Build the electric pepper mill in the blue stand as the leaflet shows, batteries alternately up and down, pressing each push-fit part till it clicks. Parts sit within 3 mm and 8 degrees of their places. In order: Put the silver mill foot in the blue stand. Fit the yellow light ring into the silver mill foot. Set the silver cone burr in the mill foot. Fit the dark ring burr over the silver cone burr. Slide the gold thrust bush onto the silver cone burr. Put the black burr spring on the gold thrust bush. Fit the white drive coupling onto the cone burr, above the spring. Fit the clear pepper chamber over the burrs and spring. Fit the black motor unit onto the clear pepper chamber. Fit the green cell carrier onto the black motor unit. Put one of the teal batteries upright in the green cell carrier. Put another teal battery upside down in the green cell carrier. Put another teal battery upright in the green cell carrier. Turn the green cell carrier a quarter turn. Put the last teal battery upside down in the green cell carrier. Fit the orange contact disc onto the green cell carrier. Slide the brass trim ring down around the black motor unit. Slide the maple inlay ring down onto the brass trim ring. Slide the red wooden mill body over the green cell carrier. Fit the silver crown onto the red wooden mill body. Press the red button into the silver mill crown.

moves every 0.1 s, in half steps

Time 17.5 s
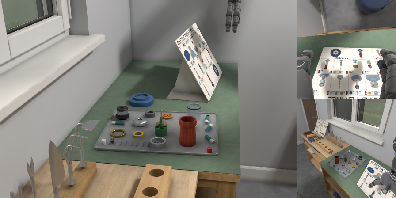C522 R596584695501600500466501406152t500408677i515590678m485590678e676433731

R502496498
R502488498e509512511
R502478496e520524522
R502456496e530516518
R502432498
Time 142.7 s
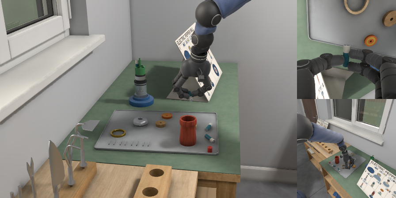C522 R535634604486593535401490488007t500484658i515513660m485513659e636493592

R449460533536488511500
R451460535535490513500
R452462533535490513500
R451460532537488513500
R449460533537488513500
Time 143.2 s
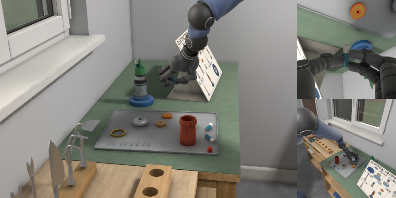C522 R520623614473575560405487473007t500484658i515513660m485513659e625490587

R451460535536490511500
R452462533536490511500e446504486
R451462532537490513500
R452462533537490513500
R452464533537492513500
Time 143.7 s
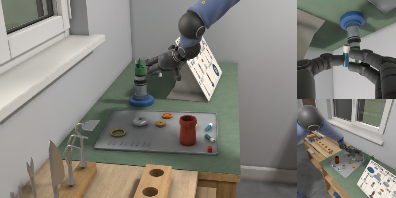C522 R505613624460549577409489460007t500484658i515513660m485513659e613490583

R451464532539494511500
R453470528538498510500
R458480525536502508500
R464488520533506508500
R472494516529510506500e403576494
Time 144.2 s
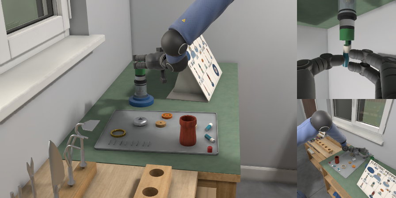C522 R492605632457520588410496457007t500484658i515513660m485513659e593500581

R481498511522510505500e418564491
R491500508515508503500e440548491
R495500507511506504500e451536489
R497500508511504504500e447522472
R494502508510504502500e436510453
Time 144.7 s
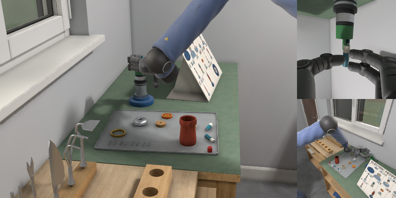C522 R488606635462506592407499462007t500484658i515513660m485513659e577508575

R491502505508506501500e431506444
R492504509507506502500e436510447
R493506516507504502500e445516455
R497502515e468512475
hold
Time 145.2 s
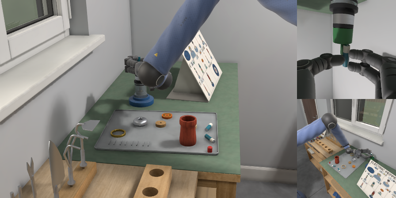C522 R486607638466499594406500466007t500484658i515513660m485513659e563509562

hold
hold
R501498504e490508495
R496500511e484504485
R498502510e480508483
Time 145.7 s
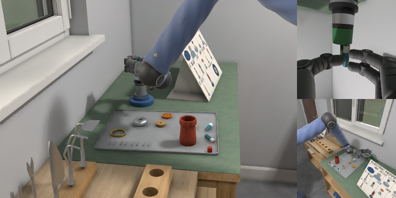C522 R485608640466500594406500466007t500484658i515513660m485513659e561508559

R501502504e480508483
R503504500e479510481
R503508500500500500500e477514483
Re484514490
hold
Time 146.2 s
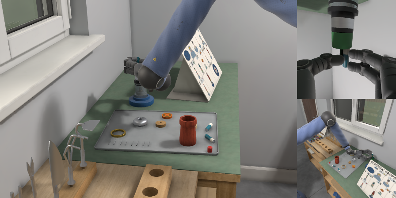C522 R485609641466499594406500466006t500484658i515513659m485513659e557508554

hold
hold
hold
hold
Rt500503499i500498499m500498499e490508495
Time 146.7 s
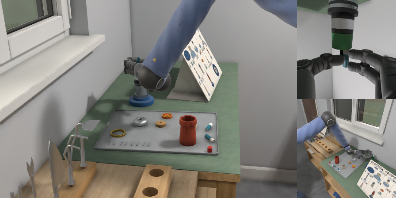C522 R485609641466499594406500466006t500484658i515513659m485513659e557508554

Rt500501500i500499500m500499500e484506485
R503494497t500498500i500502500m500502500e480504477
R505494496t500497500i500503500m500503500e482504476
R508492485t500495500i500505500m500505500e487502482
R515490469t500497500i500505500e489498481
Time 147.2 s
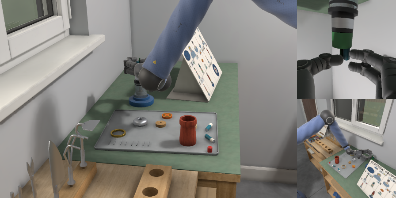C522 R485609640466499594406500466010t500482658i515515659m485515659e553506547

R521486448500500500500t500498500m500504500e474490448
R525482437t500498500i500504500m500504500e470486434
R521480445501496492500t500497500i500504500m500504500e490476458
R518480463500490484500e515464484
R518476472499484477500e533450490
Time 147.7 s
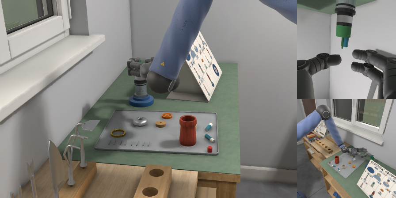C522 R490605626462501592408506462022t500477658i515522660m485521660e552498535

R516472470499482472500e546438492
R516468463502480469500
R519468460504480470500
R520470459504480470500
R520470459505480469500
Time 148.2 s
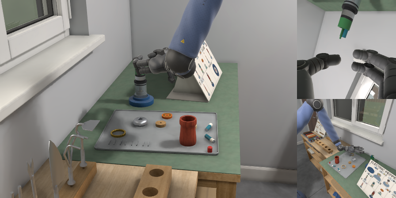C522 R493599618449511585420529448023t500477658i515522660m485522660e566479530

R521472461505482469500e570442498
R520474462505482472500e587450531
R518476463505482475500e602458560
R521478463505480475500e609464572
R520480462505480472500e612472572
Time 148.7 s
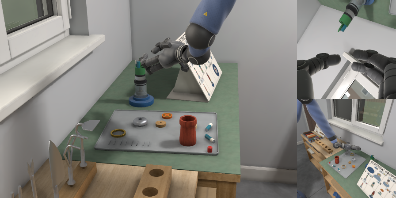C522 R498593607439521576440551438023t500477658i515522660m485522660e590464537

R519478460506480474500e612482572
R518480463506478474500e614492574
R521484466506478474500e614500574
R521484466506476474500e611508574
R523486465506476474500e611516574
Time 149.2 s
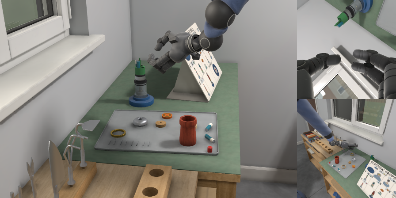C522 R504589596432535564472569433023t500477658i515522660m485522660e621461554

R521486466506476474500e605522570
R522490468506474474500e599528566
R521492469505474475500e592532561
R522494470505474475500e585538559
R523494472505472475500e584550565
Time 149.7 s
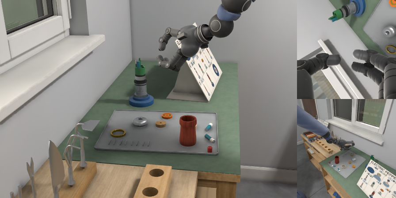C522 R508588588429548551502575434023t500477658i515522660m485522660e647467569

R523496472505472475500e581566576
R523500472506472476500e571578579
R522502473506472476500e557582575
R523504472505472475500e547584570
R525504474506474476500e535584565
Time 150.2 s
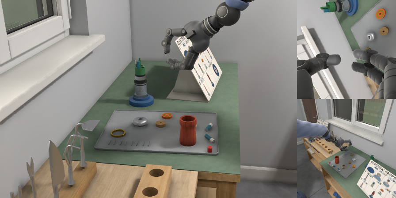C522 R515590579430564533540573445023t500477658i515522660m485522660e666486588

R525506474506474476500e522586560
R522510473506472476500e511584556
R523512475506472476500e503584553
R523512475506474476500e491582550
R525514474506474476500e484570540
